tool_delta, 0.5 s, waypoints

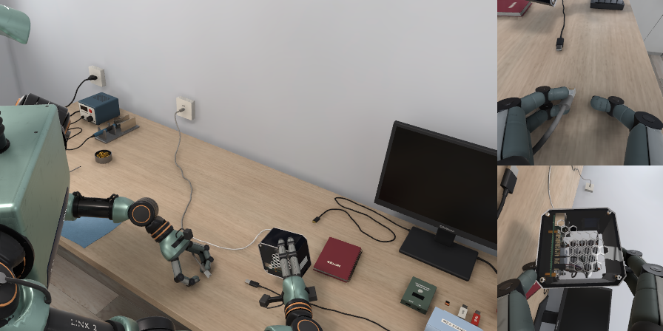R 142 791 811, -2 4 100, -27 -96 3, 98, tips 0 -58 146, 12 57 147, -12 57 147. L -80 904 859, 69 64 -33, -46 3 -89, 27, tips 0 22 129, 12 -22 131, -12 -21 130. Camera 915, 3 54 84, 100 -5 0

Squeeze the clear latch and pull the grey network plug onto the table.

R500500500499500501485t500536498i500469499m500470499 L494501505504500505499t500500500i500501499m500499502
